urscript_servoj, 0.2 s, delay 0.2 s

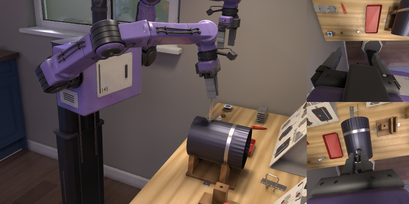R joints 125 -1 73 71 90 94 28, 515 96 307, 22 5 -97, 20 -98 0, 21. L joints 169 -14 -43 98 50 -102 -12, 392 420 417, 0 0 -100, 0 -100 0, 94. Torso joints 757. Base. Camera 983 -859 686, -56 74 -37, 79 62 3
servoj([2.1871, -0.0247, 1.2677, 1.2472, 1.5678, 1.6465, 0.4862]) # right
rq_move(198) # right
servoj([2.9568, -0.2526, -0.7546, 1.7048, 0.8658, -1.7818, -0.2127]) # left
rq_move(0) # left
set_torso([0.757])
set_base([0.000, 0.000, 0.0000])

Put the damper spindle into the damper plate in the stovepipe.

servoj([2.0988, -0.0126, 1.2376, 1.3300, 1.5244, 1.5351, 0.5983]) # right
rq_move(255) # right
